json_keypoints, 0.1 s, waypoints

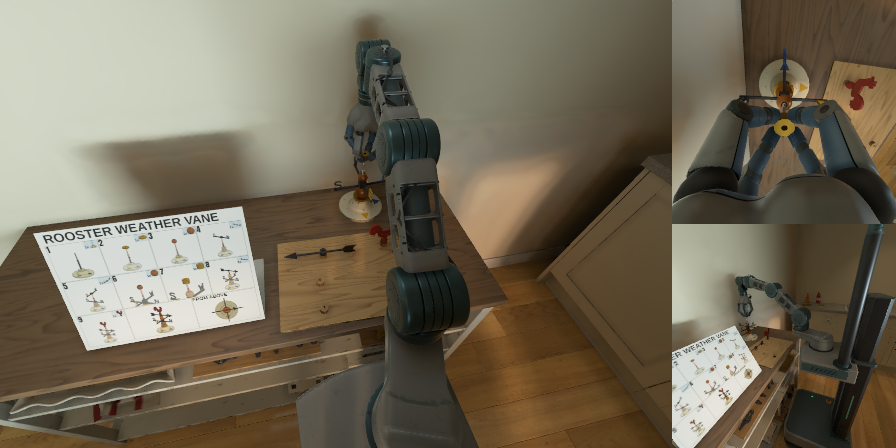R 705 -104 221, 0 0 -100, -75 67 0, 20, tips 0 -19 156, 20 0 157, 0 20 157, -19 0 156. Base. Head -13 48. Camera 17 145 724, 65 -15 -75, -23 -97 0
{"arm": {"points": [705.4, -103.4, 341.1, 720.2, -117.0, 221.1, 690.3, -90.3, 221.1], "thumb": [0.0, -19.3, 156.2], "index": [19.8, 0.0, 156.9], "middle": [0.0, 19.9, 156.8], "ring": [-19.3, 0.0, 156.3]}, "base": [0.0, 0.0, 0.000], "head": [-0.230, 0.843]}

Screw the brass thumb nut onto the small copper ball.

{"arm": {"points": [705.1, -102.7, 340.2, 714.9, -111.7, 220.3, 696.2, -94.6, 220.2], "thumb": [0.0, -7.5, 150.3], "index": [-1.2, 0.0, 144.9], "middle": [0.0, -1.1, 144.8], "ring": [-0.4, 0.0, 146.3]}, "base": [0.1, 0.0, 0.000], "head": [-0.232, 0.843]}
